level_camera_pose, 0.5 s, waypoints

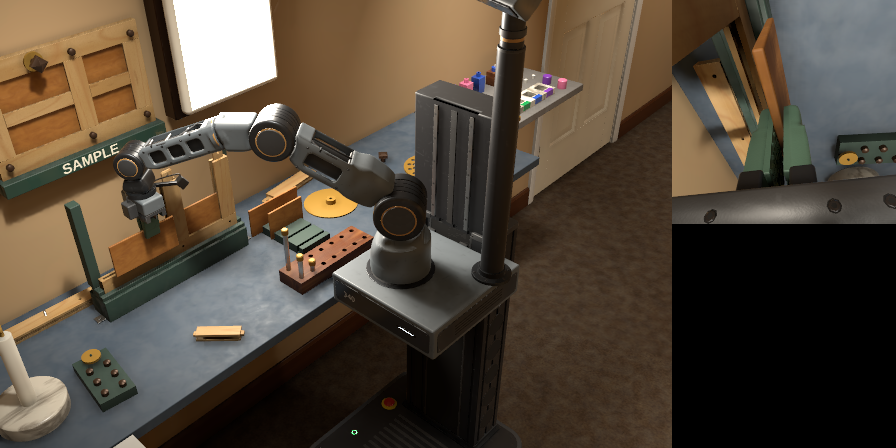R -486 947 1416, 1 100 0, 71 0 -71, 5. Base. Camera 1964, -3 56 83, 100 5 0
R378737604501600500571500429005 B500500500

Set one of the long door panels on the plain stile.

R372740611500600500570500429000
